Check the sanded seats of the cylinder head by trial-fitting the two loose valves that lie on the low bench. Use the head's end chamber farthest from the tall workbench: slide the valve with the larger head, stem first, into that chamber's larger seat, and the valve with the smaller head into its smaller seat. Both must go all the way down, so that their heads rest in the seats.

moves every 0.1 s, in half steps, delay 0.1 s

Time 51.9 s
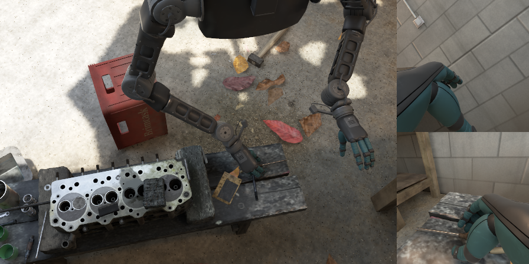C562 R560857397559580510528491404034t516522625i524572625m507571625r490540566e450774438 L621792376519571432481570568096t515512623i521394624m504394625r487393622e640761510

hold
R501504502t500505500i500497501m500497501
R501500502t499506500m500496501
R501498502t499506499i500496500m500495500
Rt500505500i500494500m500494500
Rt500505500i500494500m500494500
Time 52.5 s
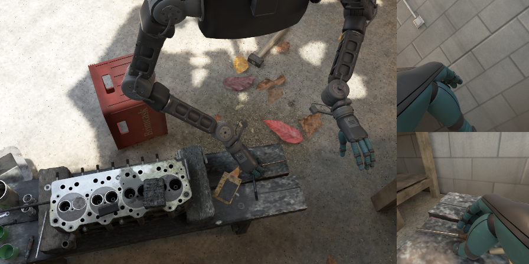C562 R560857397559580510528491404024t515528624i524568625m507567625r490540566e450774437 L621792376519571432481570568096t515512623i521394624m504394625r487393622e640761510

Ri500494500m500495500
Rt500505500i500494500m499494500
Rt500505500i500494500m499494500
Rt500505500i500495500m500495500
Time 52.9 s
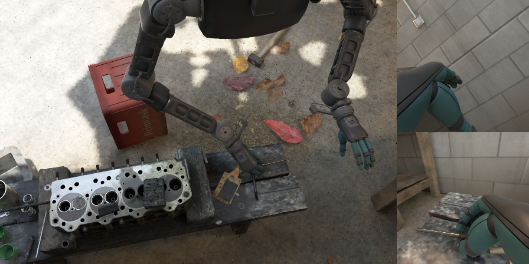C562 R560857397559580510528491404012t515534625i524560626m506560626r490540566e450774437 L621792376519571432481571568096t515512623i521394624m504394625r487393622e640761510

Rt500506498i499496499m500496498
Rt501516494i498491497m499491496r500500497
Rt501508497i499495498m500496498
Rt501502499m500499500r500500497
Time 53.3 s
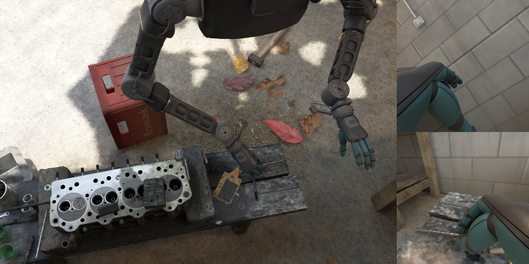C562 R560857398559580510528491404002t515539623i524557626m506555624r490540565e449774437 L621792376519571432481570568096t515512623i521394624m504394625r487393622e640761510

Rt501504499r500500497
Rr500500497
Rt501507498m500499500r500500497
Rr500500497
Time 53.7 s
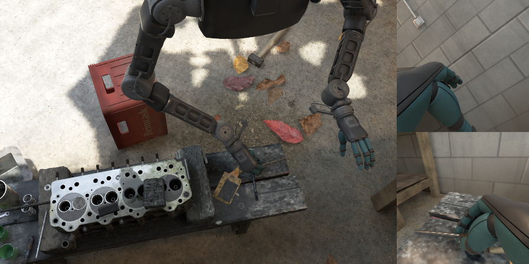C562 R560857398559580510528491404002t515538624i524556625m506554624r490540561e449774437 L621792376519571432481570568096t515512623i521394624m504394625r487393622e640761510

Rt501506499r500501498
hold
Rt501505499r500501499
Rt501504499i499497500r500501500
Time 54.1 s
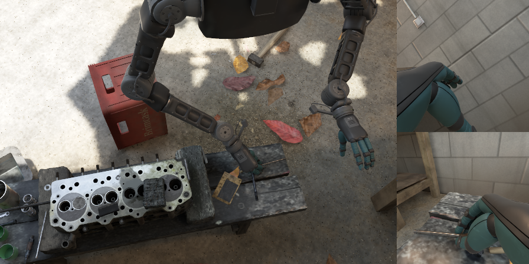C562 R560857398559580510528491404002t515538624i524556625m506554624r490541558e449774437 L621792376519571432481570568096t515512623i521394624m504394625r487393622e640761510

Rt501502499i500498500m500501500
Rr500500502
hold
Rt501501500i499498499r500499502
